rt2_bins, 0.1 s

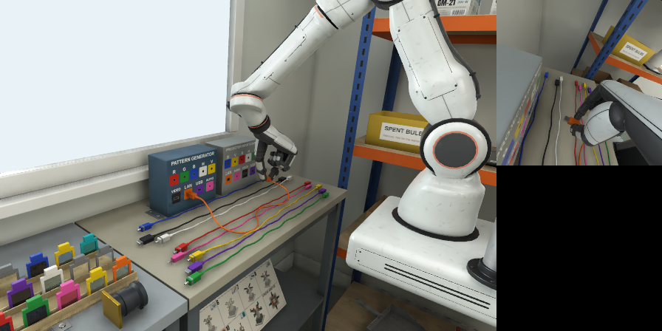R 545 -64 84, 15 -5 -99, -39 -92 -1, 0, tips 22 52 176, 24 83 178, 9 64 89, -15 61 79, -31 59 72. Base. Camera 6 783 427, 56 -77 -30, -79 -60 6

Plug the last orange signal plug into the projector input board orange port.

0 128 138 127 127 127 141 255 128 128 128 128 128 128 128 128 128 128 128 128 128 128 128 128 128 128
